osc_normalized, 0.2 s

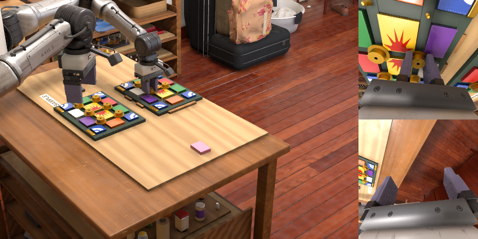R 460 -203 358, 0 0 -100, 0 -100 0, 94. L 471 438 49, 0 0 -100, -65 -76 0, 24. Base. Camera 941 -1415 991, -17 85 -49, 98 19 -1

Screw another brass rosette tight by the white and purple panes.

[0.000, 0.000, 0.000, 0.000, 0.000, 0.000, -1.00, 0.002, 0.005, 0.000, 0.000, 0.000, -0.703, 0.66, 0.000, 0.000, 0.000]
